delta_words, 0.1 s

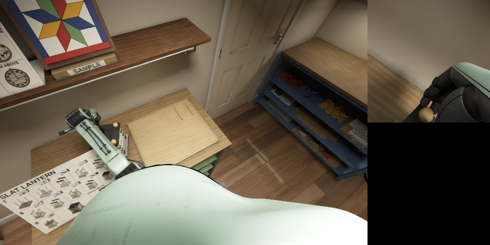R -508 750 465, 0 100 0, -46 0 89, 24, tips 17 35 148, 32 78 150, 8 77 150, -13 51 69. Base. Camera 936, 0 83 55, 100 0 0

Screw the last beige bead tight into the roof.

R right 0 tipaway 0 close 5t503503501i499497500m500496500r500497511 B500500500
